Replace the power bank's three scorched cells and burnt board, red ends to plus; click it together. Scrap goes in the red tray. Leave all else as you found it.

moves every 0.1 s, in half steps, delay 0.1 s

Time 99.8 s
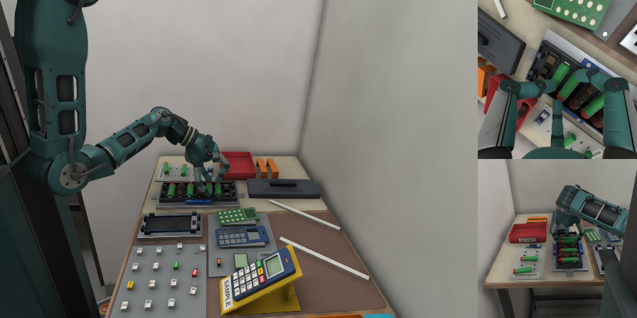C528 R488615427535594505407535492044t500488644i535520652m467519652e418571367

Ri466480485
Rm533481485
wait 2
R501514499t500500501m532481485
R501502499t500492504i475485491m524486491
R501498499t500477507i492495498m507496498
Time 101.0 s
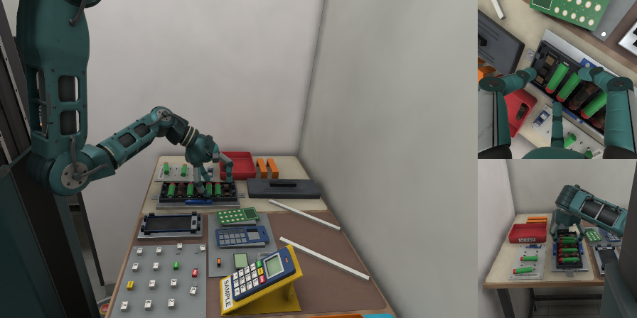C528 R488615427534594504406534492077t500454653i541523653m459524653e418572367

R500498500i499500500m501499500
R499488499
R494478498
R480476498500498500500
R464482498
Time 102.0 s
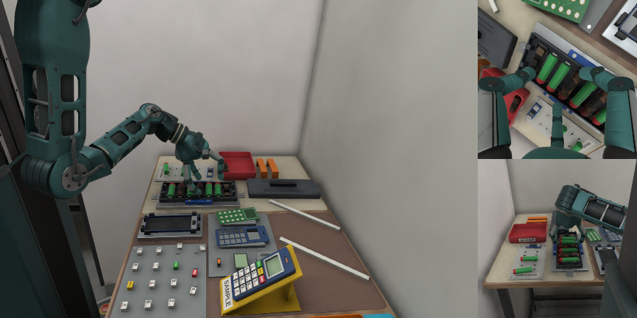C528 R481613426534594503407534491076t500453653i540523653m460523653e419571362

R500504500
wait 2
R500502500t500506500i495497500m505497500
R500504500t500511500i490494500m510494500
Rt500512500i489494500m510494500
Rt500513500i489494500m511494500
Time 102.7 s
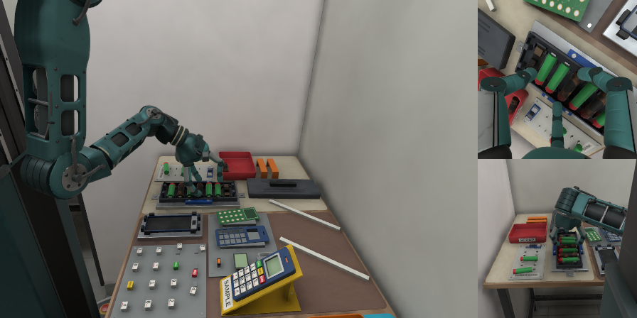C528 R481614426534594503406534490063t500461653i535520653m465520653e419571362

Rt500513500i500500499m501500500
Rt500502499i495497498m505497498
Rt500505497i485492495m514492495
Rt500511493i474485490m525486490
Rt500519491i467481485m533481485
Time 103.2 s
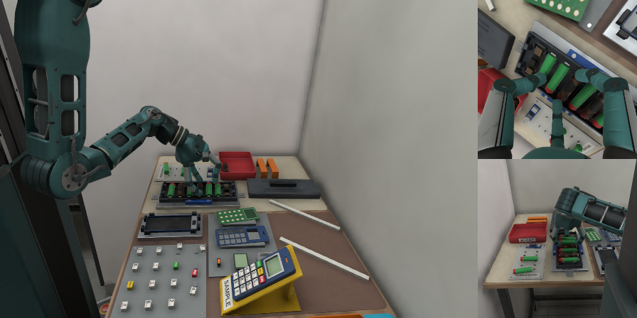C528 R481614426534594503406534490052t500475650i534520653m466520653e419571362

Rm533481484
Rt500507497
Rt500500501
hold
Rt500499501
R500498500
R500494500
R500490500i467481484
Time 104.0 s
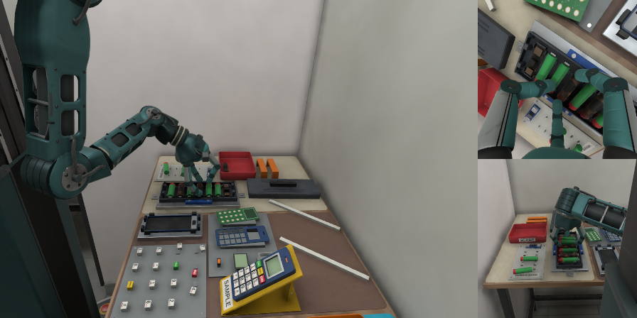C528 R481614426534594503406534490044t500488645i534520653m466519653e419571362

R500488500
R500490500
hold
hold
hold
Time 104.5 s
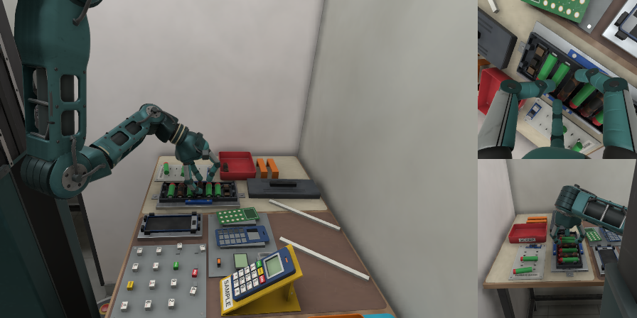C528 R481613426534594503407534490044t500488645i534520653m466519653e419571362

hold
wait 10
R500484500
R502468504
R512460519
R522464538
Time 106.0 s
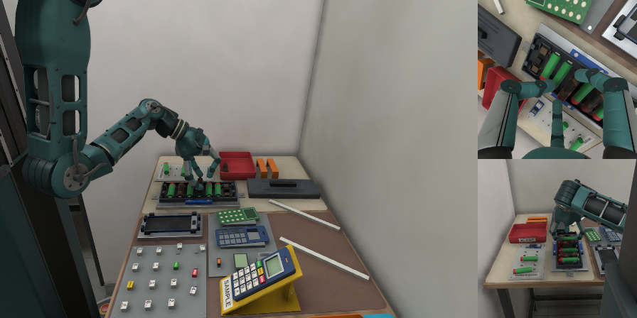C528 R482608428534594504407534490044t500488645i534520653m466519653e420571365

R539480564
R550498585
R559506596
R558506597
R558506597
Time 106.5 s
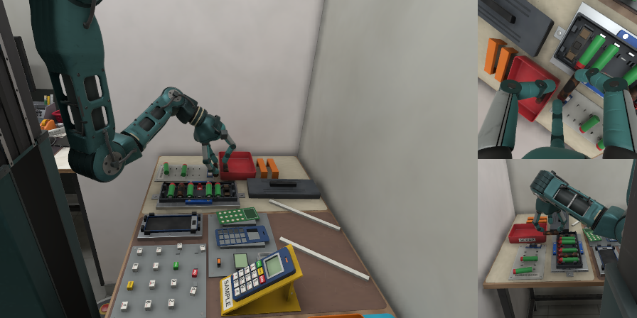C528 R495606449534594503406534490044t500488645i534520653m466519653e430574388

R556508593
R548516578
R536528562
R521538537
R508542515
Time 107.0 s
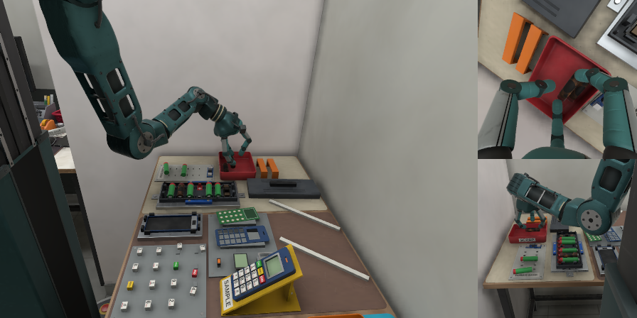C528 R506612467534594503406534490044t500488645i534520653m466519653e440570406

R500534500
R500522497
hold
hold
hold
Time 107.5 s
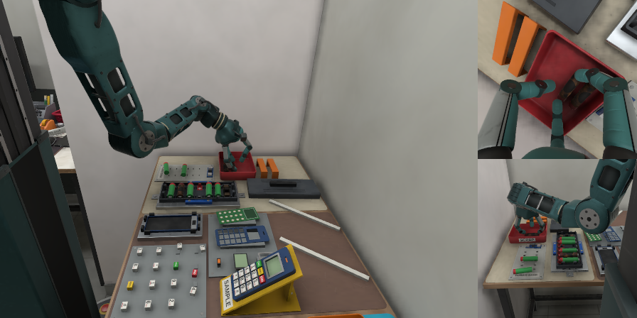C528 R507617467534594503407534490044t500488645i534520653m466519653e440570406

Ri471483487m529483487
Ri506504500m494503500
Ri509505500m491505500
Ri511506500m489506500
Ri507504500m492505500
Ri499500500m500500499
Ri496498500m504498500
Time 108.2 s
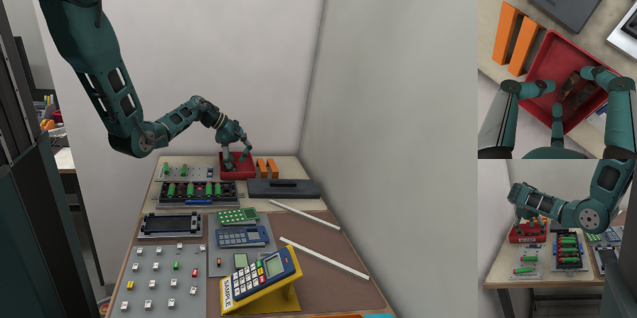C528 R507617467534594503406534490058t500488645i543525653m457525653e440570405

hold
Ri497498500
hold
hold
R499488501t500477507i494497499m506497499
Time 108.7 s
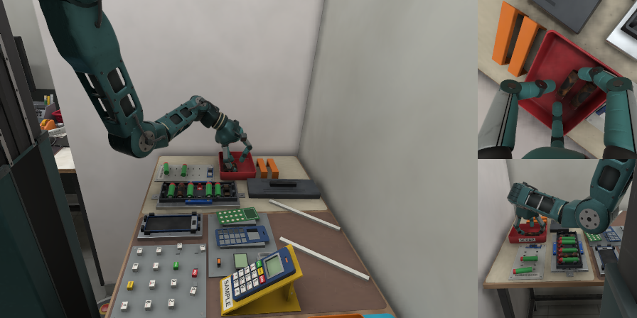C528 R507617467534594503406534490051t500487645i539522653m461522653e440570405

R496474499t500468508i499500500m501500500
R481464497t500470506i502501500m498501500
R461464492
R433474488t500494500
R413488484
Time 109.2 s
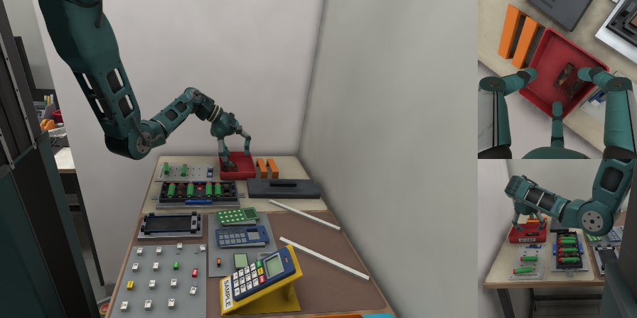C528 R499609466534594504407534490074t500455652i539523653m461523653e437571403

R400496483
R397496483
R397498483
R401500482
R417508485
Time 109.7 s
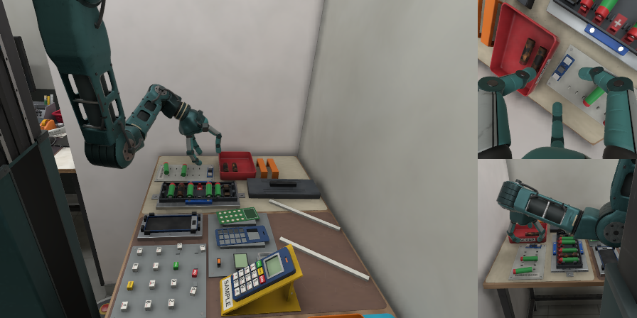C528 R472608462535594504407535490075t500454652i539523653m460523653e429573393

R439518491
R464526495
R486528498
R497520500
hold
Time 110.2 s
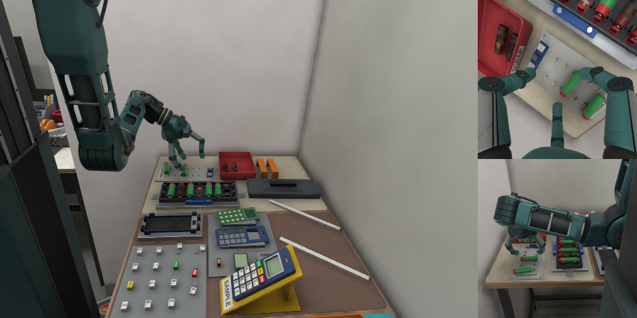C528 R464614460534594503407534490075t500454652i539523653m460523653e428574391

R500500500
hold
R500500500
R500506500500498500500
R501510501
R500512500500498500500
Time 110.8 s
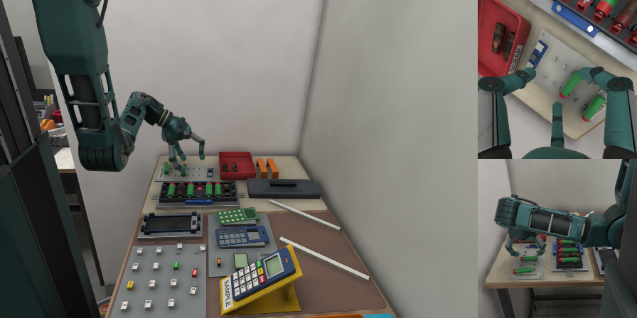C528 R464615460534594504407534490075t500454652i539523653m460523653e428574391

R500512500
hold
hold
hold
R500502500t500505500i495497500m505497500
R500504500t500511500i490494500m510494500
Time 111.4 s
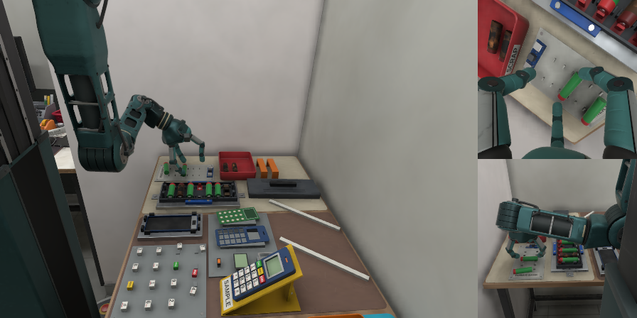C528 R464617460534594504407534489074t500455652i539523653m461523653e428574390

Rt500512500i489494500m511494500
Rt500512500i489494500m511494500
Rt500512500i499499499m501500499
Rt500501499i495497498m505497498
Rt500505497i485491494m515491494
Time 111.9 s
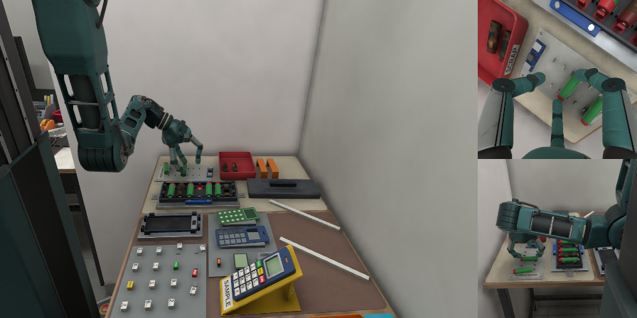C528 R464617460534594504407534489054t500472652i534520653m466520653e428574390

Rt500512494i474485490m526485490
Rt500520491i466481484m533481484
Rt500515493m534481484
Rt500507497
Rt500500501
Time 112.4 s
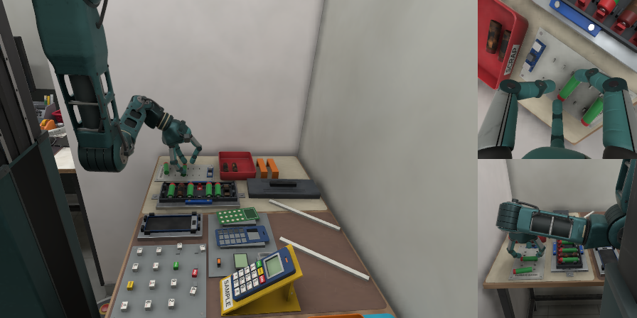C528 R464617460534594504407534489043t500489644i534520653m466520653e428574390

hold
R500498500
R500490500
R501478499
R506464490
R514454475
R525460450
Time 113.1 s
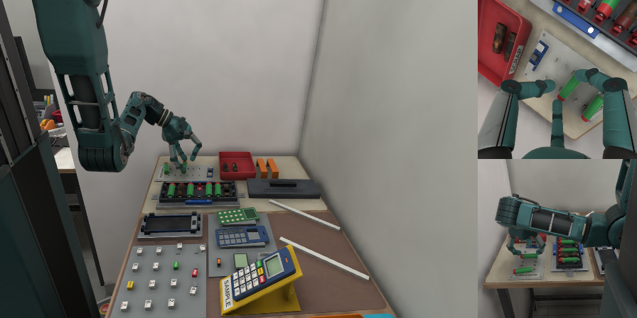C528 R465610458534594504407534489044t500488645i534520653m466520653e428574389

R537472428
R545480414500502500500
R546480410
R546482410
R543486415
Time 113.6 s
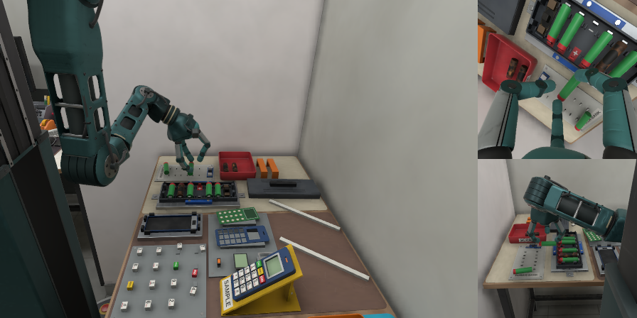C528 R475605439533594504406534490044t500488645i534520653m466520653e425573371

R534500434
R523514453
R513526477
R505528491
R500518500
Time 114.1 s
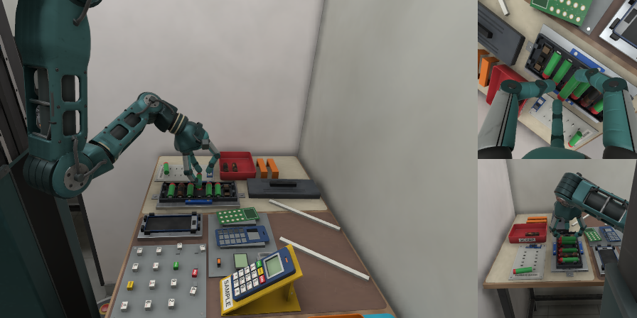C528 R481607426534594504406534490044t500488645i534520653m466520653e419571363

hold
hold
R500500500
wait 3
R500508500
R500518500501498499500
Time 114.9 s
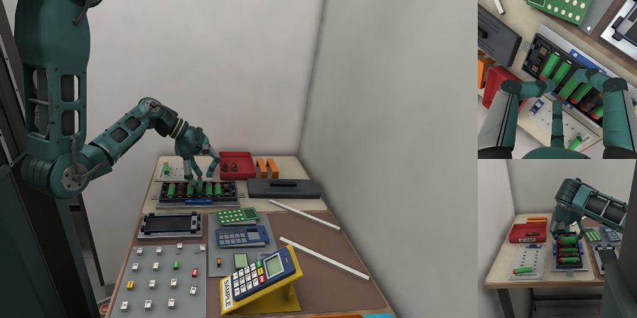C528 R481609426534594504407534490044t500488645i534520653m466520653e419571362

R500522500
R501522499
R501520501
R500520500
R500526500
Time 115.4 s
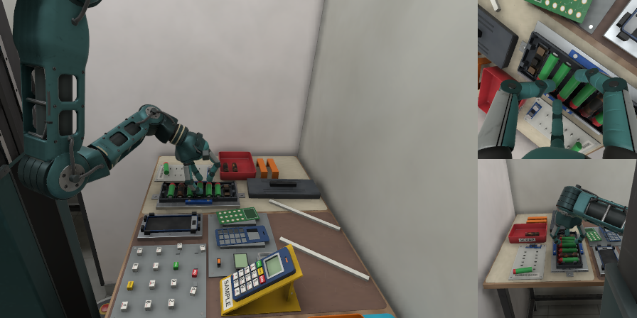C528 R482613426535594505407535489044t500488645i534520653m466520653e418570362

R500528500
R500532500t500500499
R501536499
R501534499
hold
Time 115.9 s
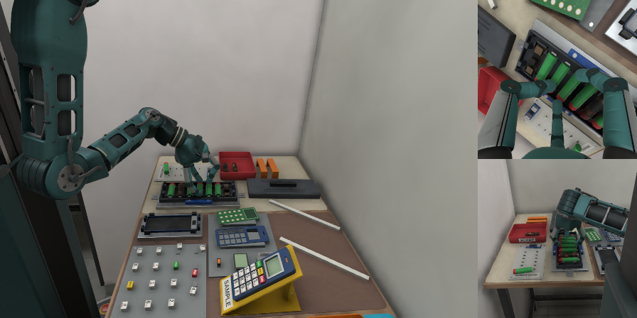C528 R481615426535594505407535489044t500488644i535520653m466519652e418570362

hold
Rt500500501m533481485
R501522499t500497502i469482487m530483487
R501506499t500485506i483490495m516491495
R501500499t500471507i499500499m499500499
R501498499t500469506i506503500m493504500
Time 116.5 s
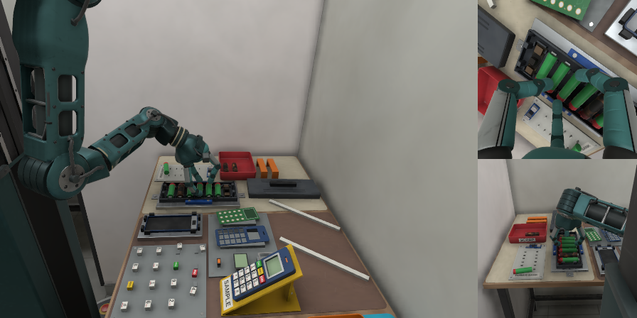C528 R481615426534594505407534489053t500474650i535520653m466520652e418571362

Ri507504500m492505500
Ri508504500m492505501
Ri503502500m497502500
hold
Ri499499500m501499500
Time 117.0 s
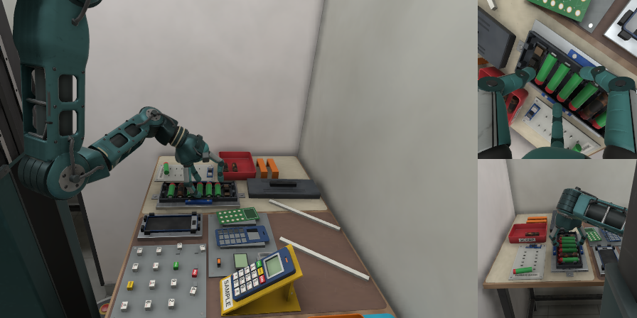C528 R481614426534594505407535489078t500453652i541524653m459524653e418570361

R500494500
R499482499
R489476498t500501500
R469478496
R452484494500502500500
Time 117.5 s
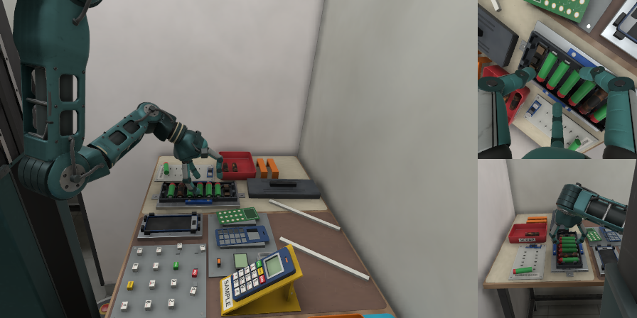C528 R478610426534594505407535489076t500454652i541523653m460523653e419570360

R439490494
R446502495499502501500
R466518496
R484526499
R494524500
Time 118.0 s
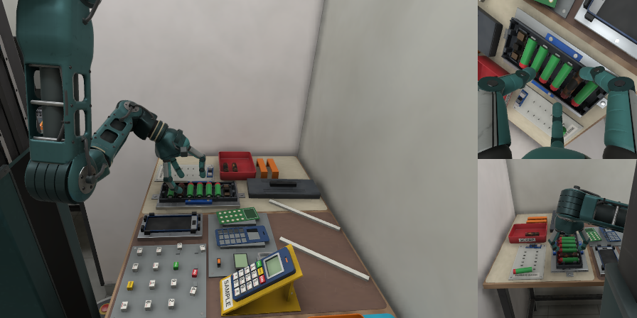C528 R468612425534594504407535490076t500454652i541523653m460523653e426569355

R500514500
R500506500
hold
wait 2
R500502500t500506500i495497500m505497500
R500504500t500511500i490494500m510494500
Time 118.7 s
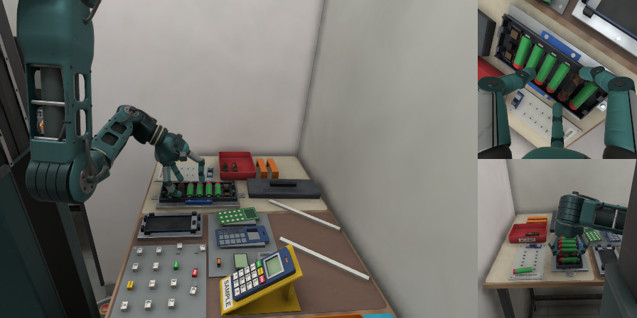C528 R467614425534594504407534490075t500455652i540523653m460523653e426569355

R500504500t500512500i489494500m511494500
Rt500512500i489494500m511494500
Rt500512500i499500500m501500500
Rt500501499i495497498m505497498
Rt500505497i486492495m514492495
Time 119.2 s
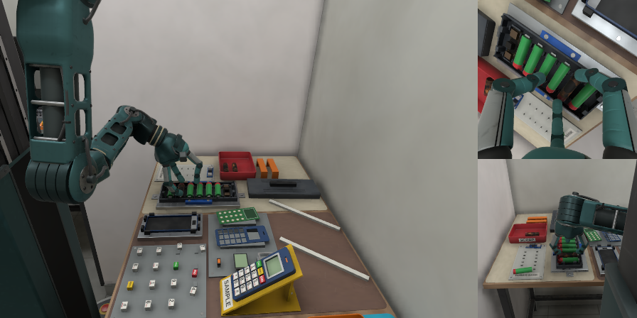C528 R467614425534594504407534490054t500472652i534520653m466520653e426569355

Rt500512494i475485490m525486490
Rt500519491i467481484m533481484
Rt500515493
Rt500506497
hold
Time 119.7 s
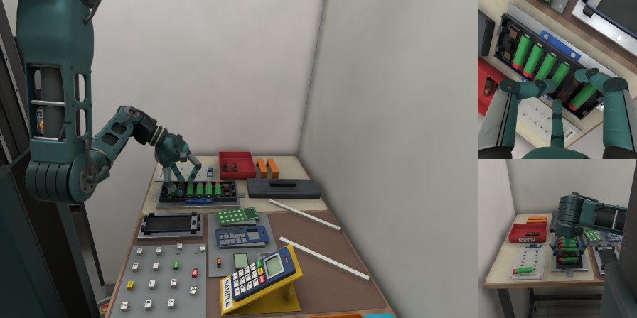C528 R467614425534594504407534490043t500488644i534520653m466519653e426569355

Rt500498501
Rt500499501
R500496500
R500492500
R500490500
R500488500
hold
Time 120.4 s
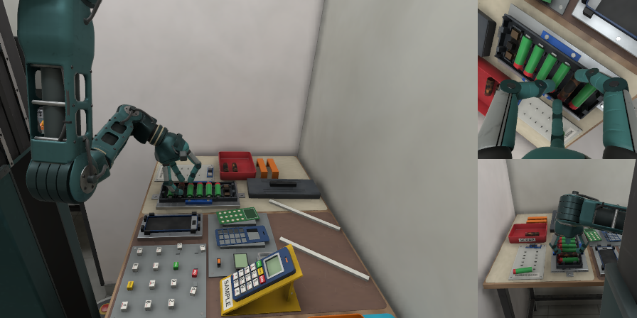C528 R467613425534594503407534490044t500488645i534520653m466519653e426569355

hold
hold
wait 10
R500484500
R501472501
R511462512
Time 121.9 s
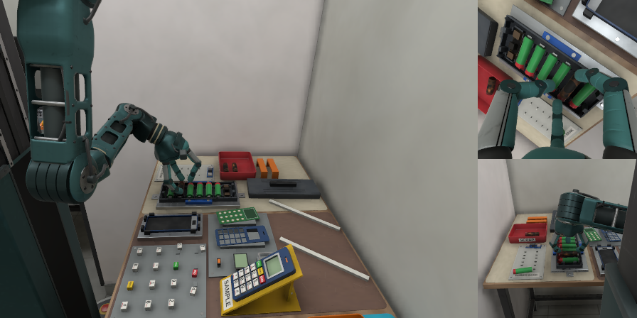C528 R468611425534594504407534490044t500488645i534520653m466519653e426569356

R523462523
R542474543
R560494559
R569504570
R572504572
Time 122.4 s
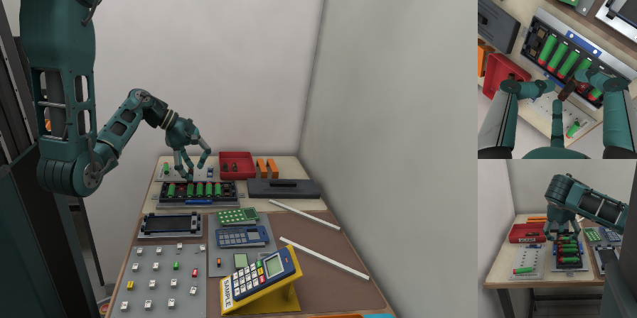C528 R478605435534594503406534490044t500488645i534520653m466519653e425573372

R574504574
R574504574
R572504572
R572504572
R571506571
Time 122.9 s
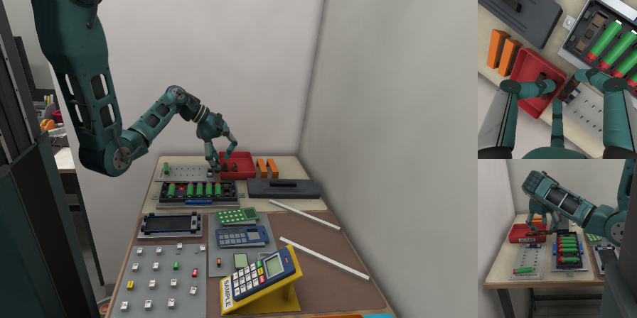C528 R497606454534594503406534490044t500488645i534520653m466519653e434573395

R568508568
R554520554
R536534538
R517540517
R506534505
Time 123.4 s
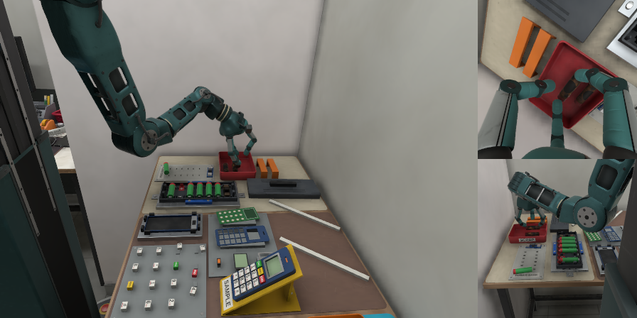C528 R511612468534594503406534490044t500488645i534520653m466519653e442569408

R500526500
R499518499
R499510499
hold
hold
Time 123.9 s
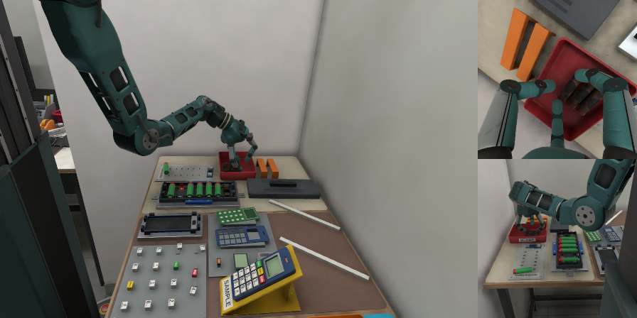C528 R511617468534594504407534490044t500488645i534520653m466519653e442569407

hold
R500500500i493496498m507496498
Ri508504500m493504500
Ri511506500m490506500
Ri511507500m489506500
